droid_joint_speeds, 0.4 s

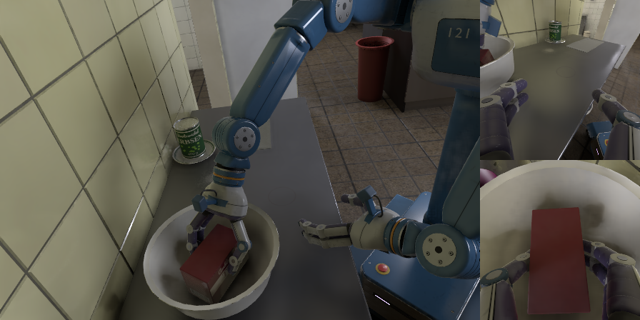R joints 110 -2 54 20 -23 60, 810 -177 843, 54 14 -83, 26 -97 0, 60, tips 0 -42 145, 12 35 146, -12 35 147. L joints 107 -10 68 81 -74 -51, 595 -73 857, -11 -93 -36, -99 12 0, 100, tips 0 59 145, 12 -58 147, -12 -58 147. Torso joints 658. Camera 984 195 1335, -49 -66 -57, -73 67 -15

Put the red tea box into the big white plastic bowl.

[-0.02, 0.00, -0.02, 0.00, 0.00, 0.00, 0.64, 0.000, 0.000, 0.000, 0.000, 0.000, 0.000, 0.000, 0.000, 0.000, 0.00, 0.00, 0.00, 0.00, 0.00, 0.00, 0.21, 0.000, 0.000, 0.000, 0.000, 0.000, 0.000, 0.000, 0.000, 0.000, 0.000]
